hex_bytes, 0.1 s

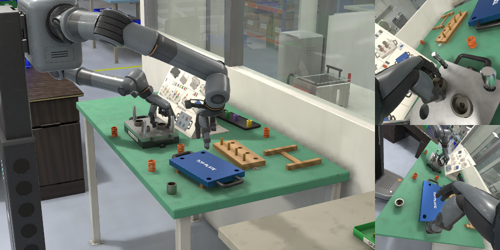R 50 635 1673, -1 100 0, -17 0 99, 75, tips 17 1 124, 28 92 125, 6 92 124, -13 40 66. L -113 763 2191, 1 100 0, -100 1 4, 41, tips 16 -17 124, 26 -74 125, 6 -75 125, -14 -43 56. Base. Camera 828, 0 33 94, 100 1 0

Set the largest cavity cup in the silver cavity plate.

80080080080080080038780080080080080080080080080080080080080080080080080080088A8018117FF8008008008007EE7FF800800800800800800
